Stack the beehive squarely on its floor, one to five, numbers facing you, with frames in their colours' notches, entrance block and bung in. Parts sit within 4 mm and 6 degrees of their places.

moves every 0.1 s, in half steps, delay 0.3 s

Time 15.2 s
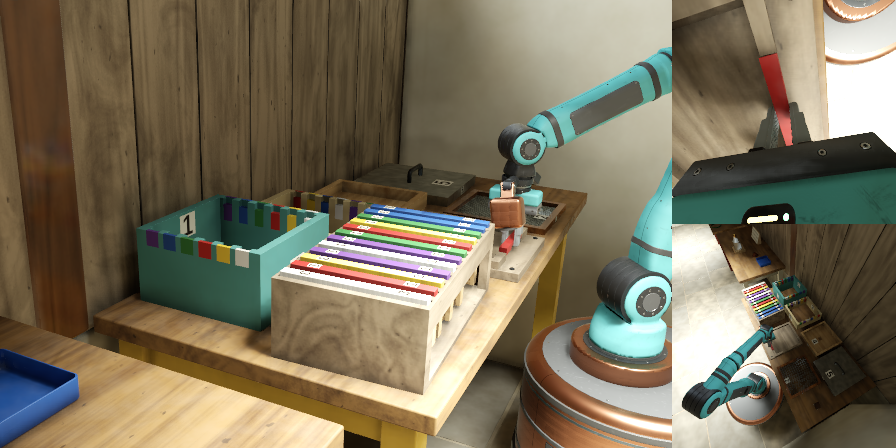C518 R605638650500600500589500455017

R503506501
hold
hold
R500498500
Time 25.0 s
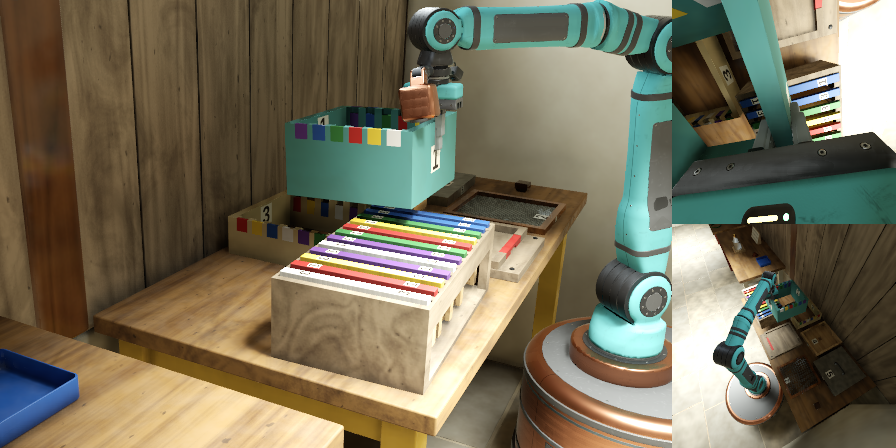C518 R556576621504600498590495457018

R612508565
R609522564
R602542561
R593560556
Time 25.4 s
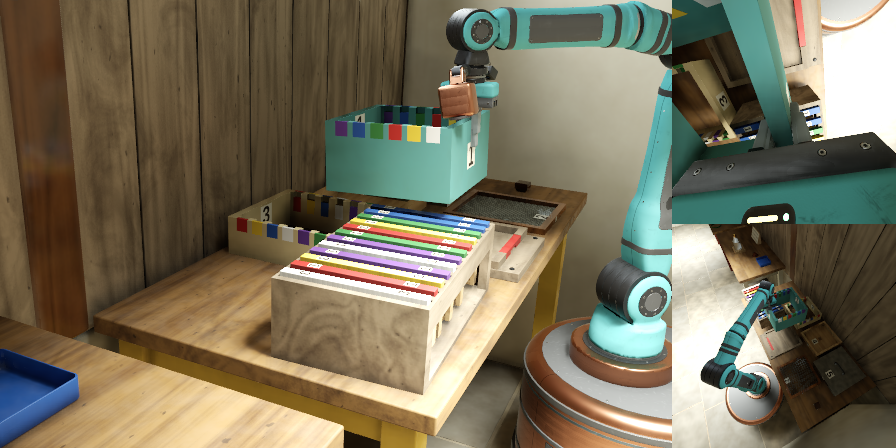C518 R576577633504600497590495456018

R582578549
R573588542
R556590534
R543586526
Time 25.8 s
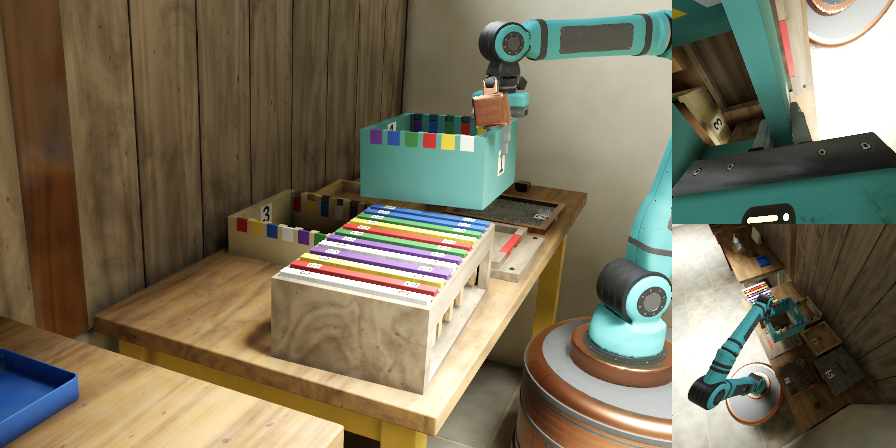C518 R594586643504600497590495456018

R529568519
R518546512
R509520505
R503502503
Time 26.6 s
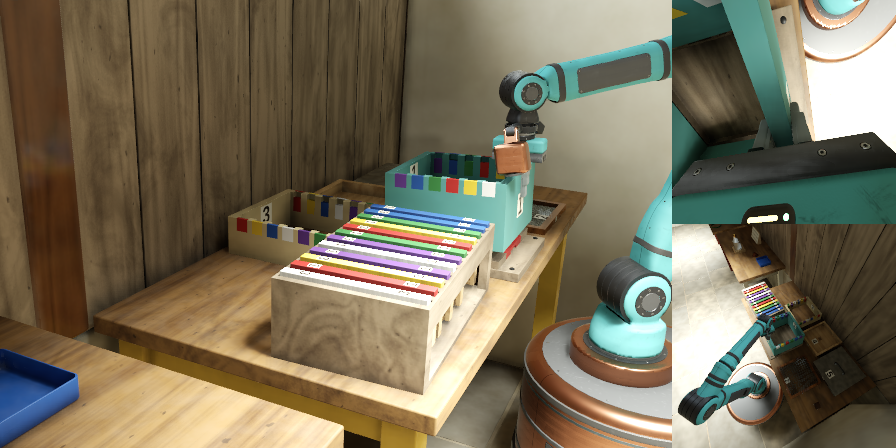C518 R605608650504600498590495456018

hold
R500492500
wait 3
R499498503
R499506503
R497510503507500512500
R499510503
hold
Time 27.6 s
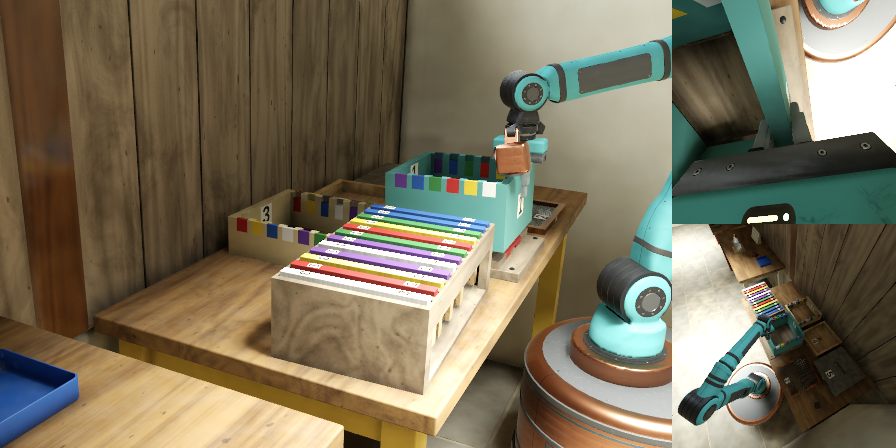C518 R605609650504600498590495456018

hold
hold
hold
R499492503506500510500
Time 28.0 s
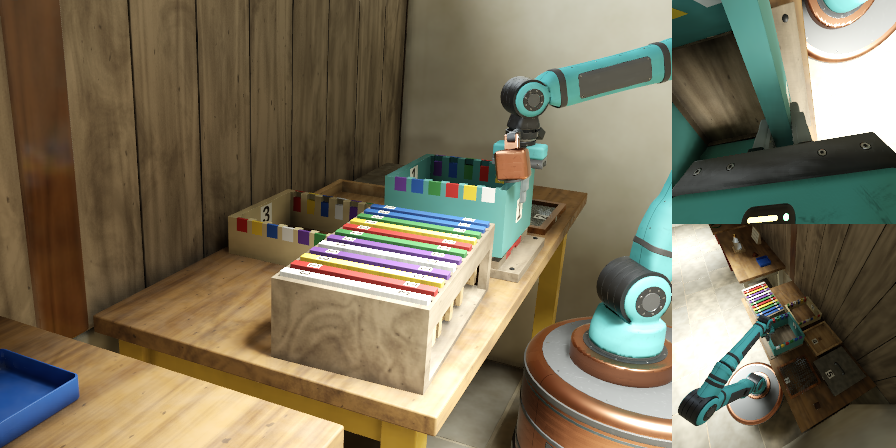C518 R605612650502600499590497456018

R499492503507500512500
hold
hold
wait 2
R500490500506500510500
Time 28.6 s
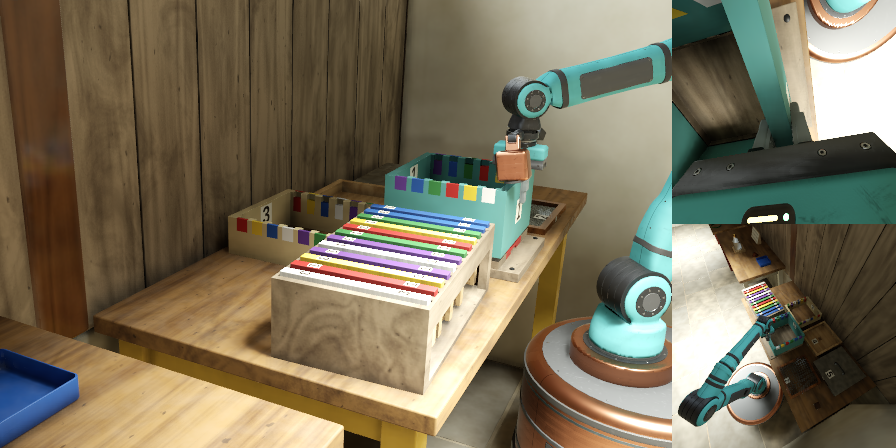C518 R605612650501600500590499456018

R500494500
R498498501
R499504503504500509500
R497504503
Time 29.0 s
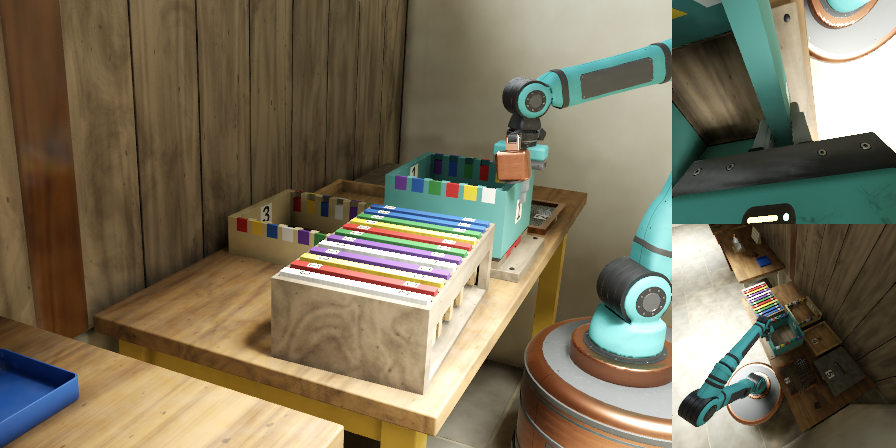C518 R605612650500600501590500456018

R499502503503502507500
R501496502501500504500
R502494499500500500500
hold
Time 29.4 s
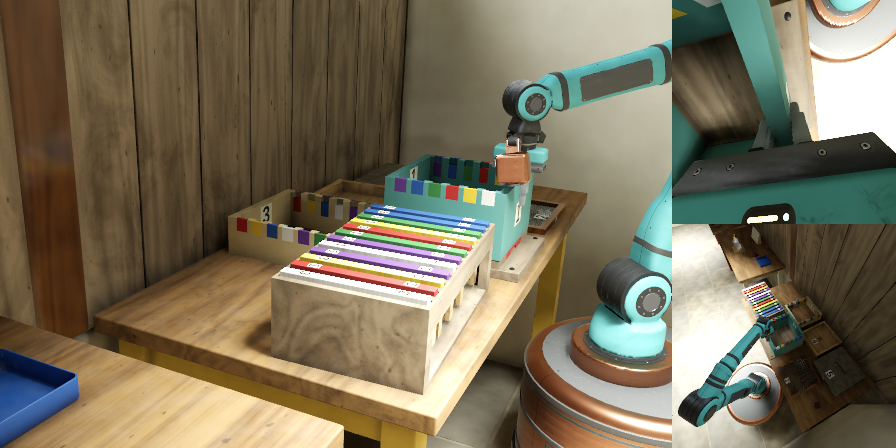C518 R605614650500600500590500456018

hold
hold
R502500499495500493518
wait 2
R503500501
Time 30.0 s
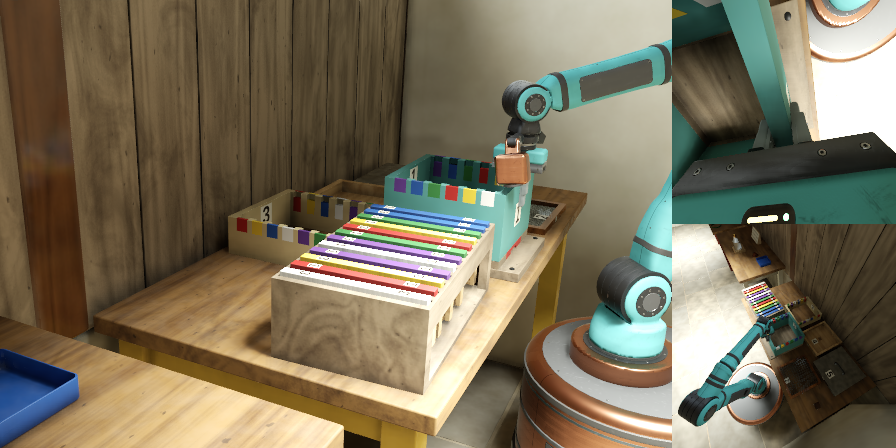C518 R605614650500600500590500455018

hold
hold
hold
hold
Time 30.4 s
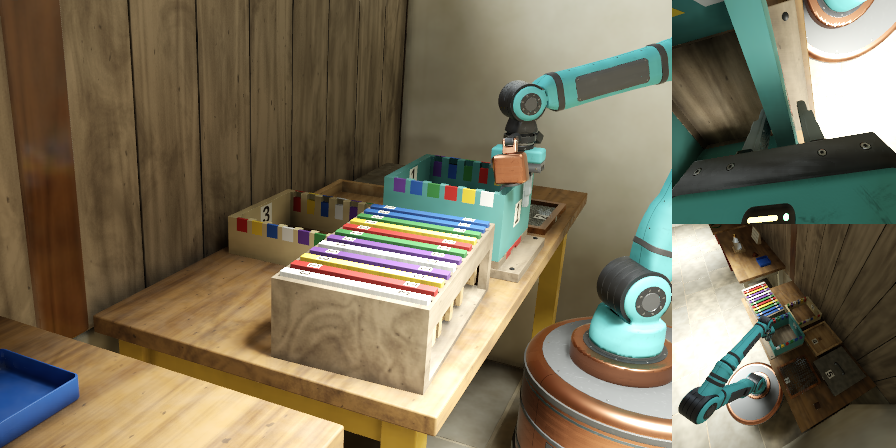C518 R605614650503600498589496455036

hold
R502480499500500500491
R502458499
R502426499
R502402499
R501382497
R497374493500502500500
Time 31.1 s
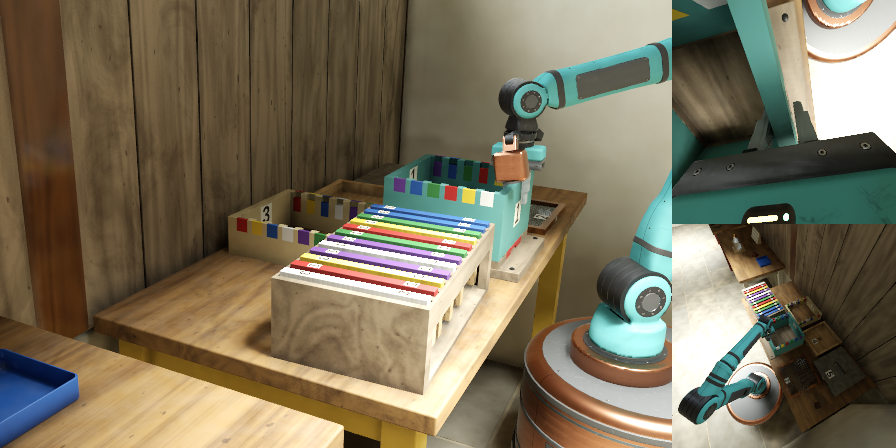C518 R605611650504600498589496455027

R485384478502510499500
R469404459502518499500
R446438433502528499500
R429470412502536499500
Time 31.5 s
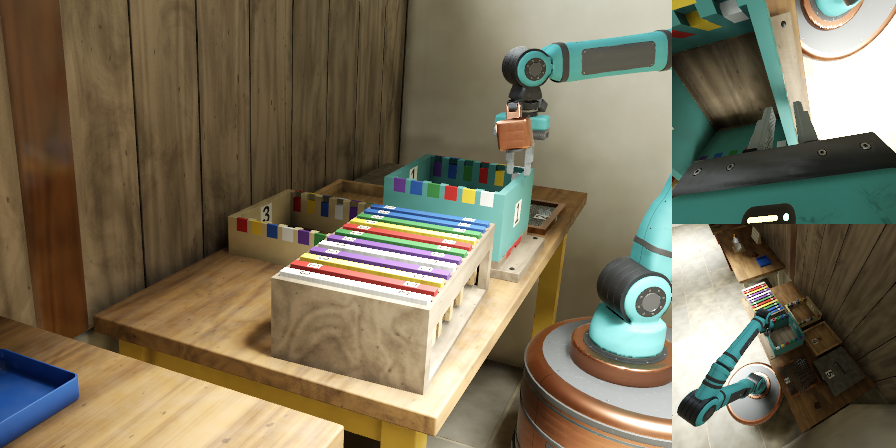C518 R605593649503600498589496455027

R419494399502542499500
R417508393500544500500
R417512393501544502500
R417514393501544502500
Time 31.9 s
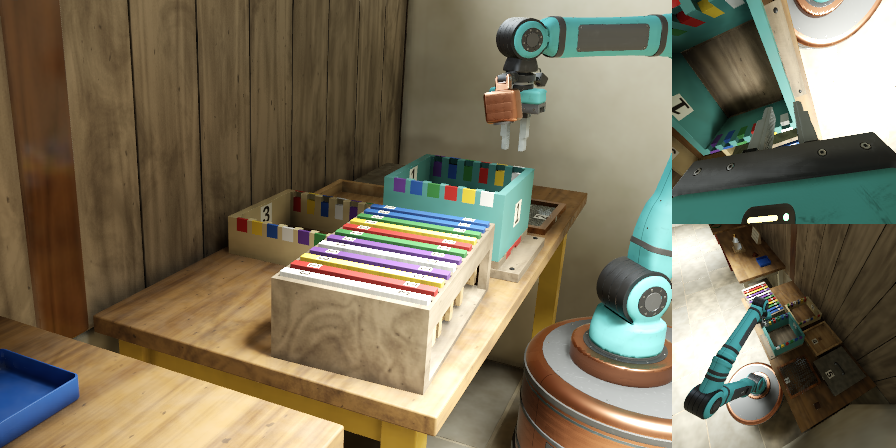C518 R595580637503600499580497440027

R418514395501544502500
R418516395500544500500
R418516395501542502500
R416516396501542502500
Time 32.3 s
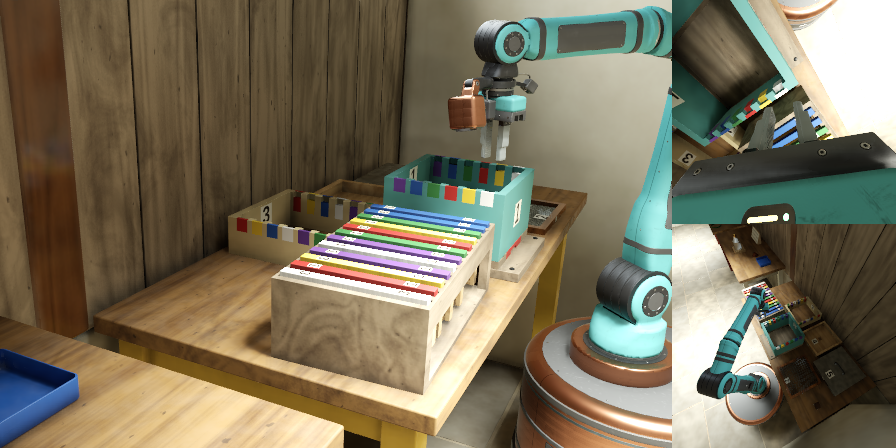C518 R582581621503600499564498423027

R416516396501544502500
R418516395501544502500
R418516397501544502500
R418514397501542502500
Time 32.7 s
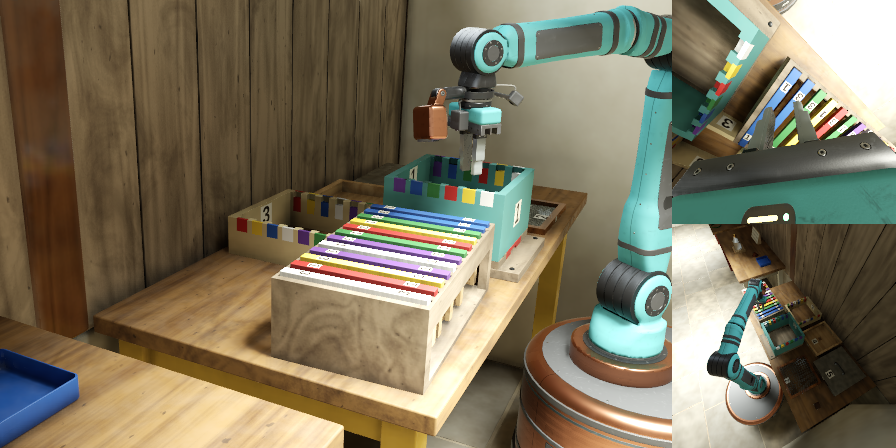C518 R568584602502600500542499409027

R418514397499542503500
R418514397499542503500
R419516399498544501500
R418516397500544500500
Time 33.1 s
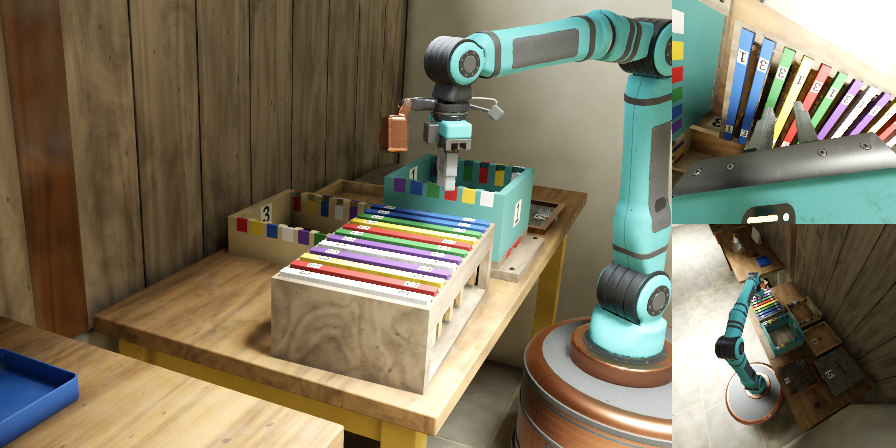C518 R551588581501600500513500401027

R416518398501544502500
R420520401501542502500
R429532412499538503500
R443544426498532501500
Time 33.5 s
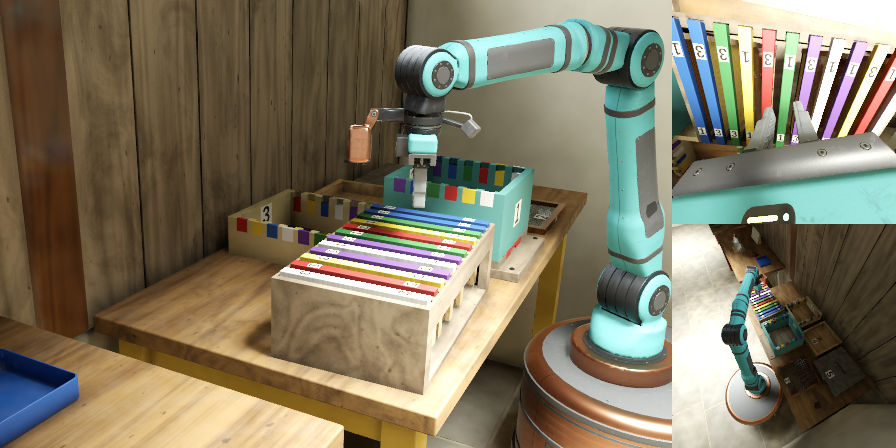C518 R537591563501600500486500401027

R458546448498522501500
R473536465500514500500
R487520484
hold
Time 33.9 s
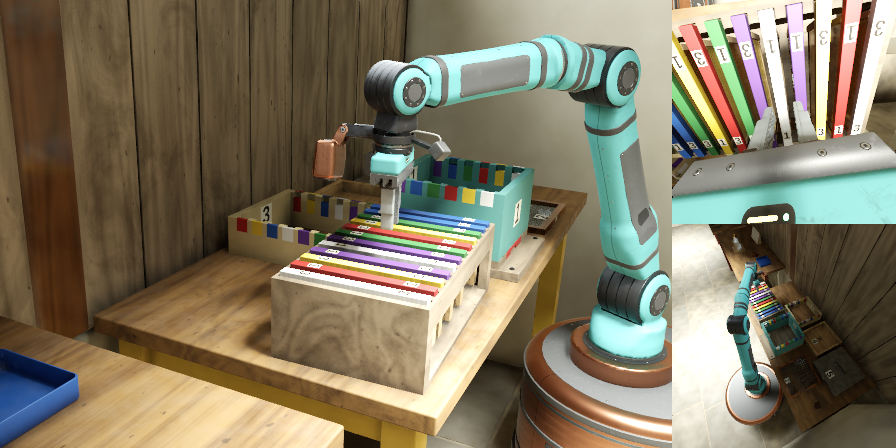C518 R526596549500600500467500406027

R502498499499500503500
R503496501
hold
R501500502
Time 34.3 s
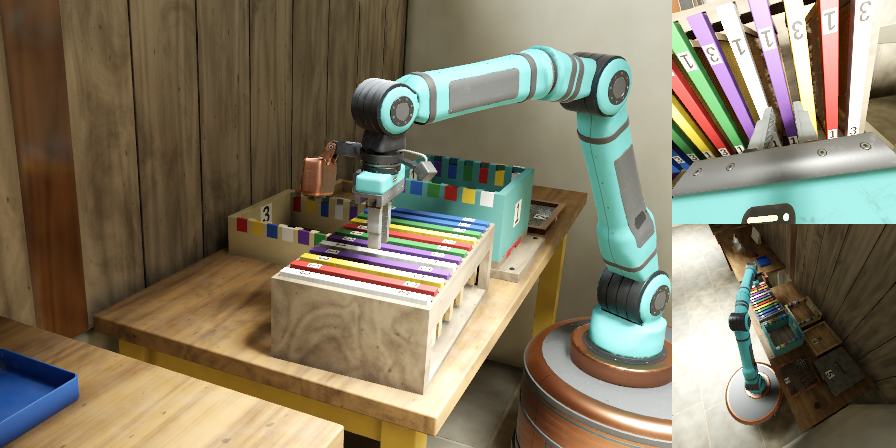C518 R522601544501600500461501408027

R501516504
R503532503
R503542503
R503538501
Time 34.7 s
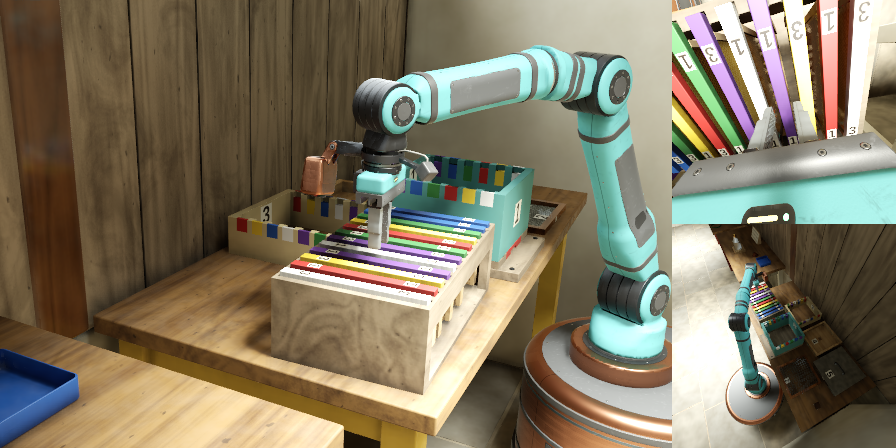C518 R522602544500600500461500408027

R503524501
hold
hold
hold
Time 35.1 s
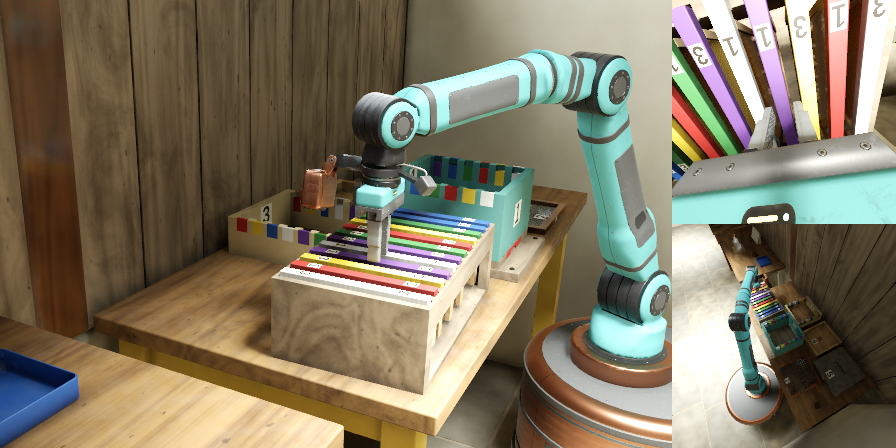C518 R522608544500600500461500408027

hold
hold
hold
R501496504
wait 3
R503496501500502500473
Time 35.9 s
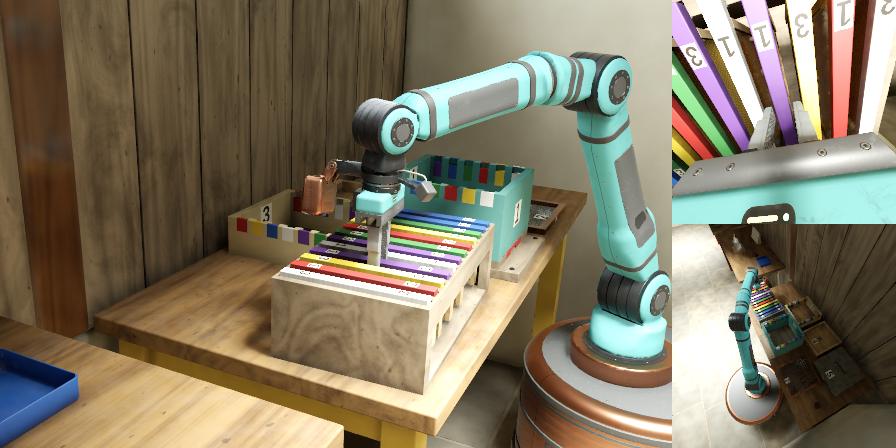C518 R522610544500600500461500408027

hold
hold
hold
hold
hold
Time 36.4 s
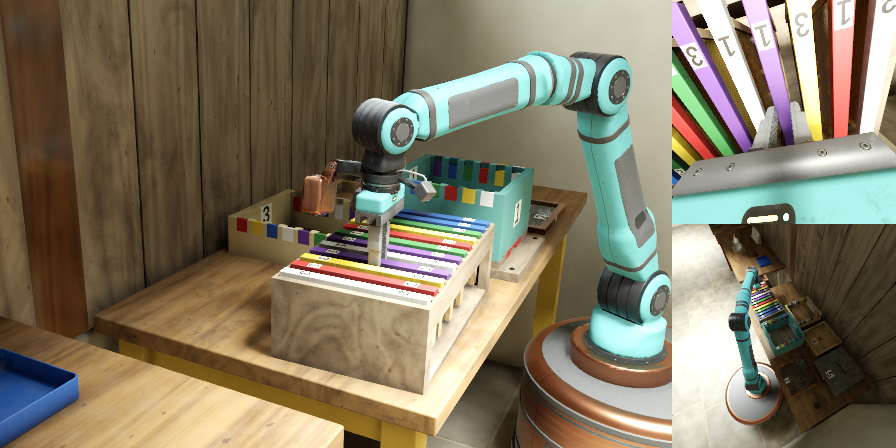C518 R522610544500600500460500408019

R501478502
R501456502
R501422502
R503396501
R503376501
R503366501
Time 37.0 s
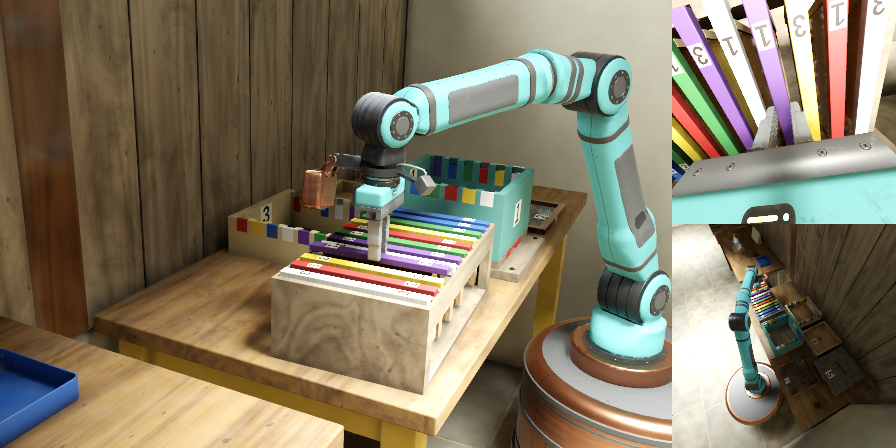C518 R522604544500600500460500408019

R503362503
R504362505500498500500
R507368519500494500500
R511378539500488500500
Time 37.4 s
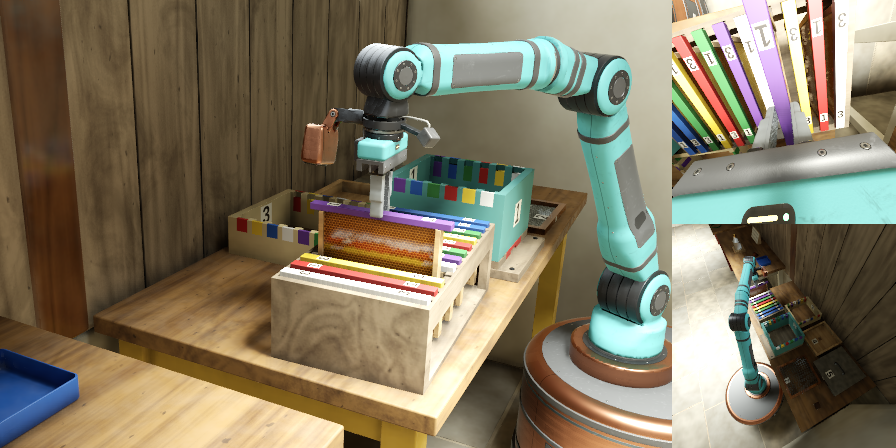C518 R522585544500600500460500408019

R519402570500478500500
R526430599500468500500
R533462620500462500500
R536480630500458500500
